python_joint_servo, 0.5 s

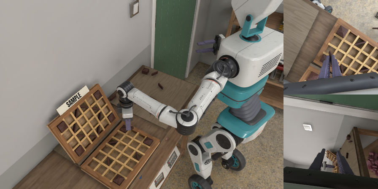R joints -5 47 -12 123 -60 35 -162, 420 -86 195, 42 91 0, 1 0 -100, 45. L joints 114 112 -110 99 -98 94 -135, 252 616 87, 0 -1 -100, -84 54 -1, 8. Torso joints 328. Base. Camera -425 1073 1070, 57 -46 -68, -63 -78 0
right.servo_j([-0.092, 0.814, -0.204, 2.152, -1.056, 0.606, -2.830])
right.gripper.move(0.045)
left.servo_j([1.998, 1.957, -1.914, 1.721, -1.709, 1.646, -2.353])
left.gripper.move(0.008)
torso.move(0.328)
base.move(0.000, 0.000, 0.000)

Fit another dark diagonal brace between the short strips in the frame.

left.servo_j([1.965, 2.000, -1.909, 1.640, -1.728, 1.606, -2.381])
left.gripper.move(0.000)
